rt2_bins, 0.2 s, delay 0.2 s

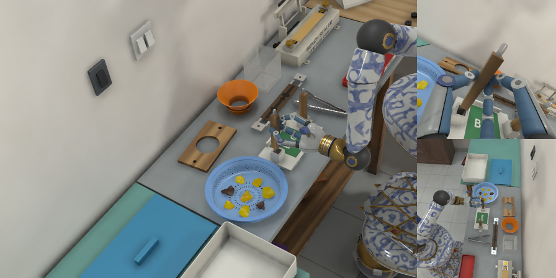R 305 486 152, 97 25 0, 25 -97 0, 13, tips 0 -23 146, 7 8 143, -6 8 143. Base. Camera -562 1265 1330, 59 -37 -72, -62 -77 -12

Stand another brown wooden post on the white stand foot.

0 128 127 126 128 131 136 255 128 128 128 128 128 128 128 128 128 128 128 128
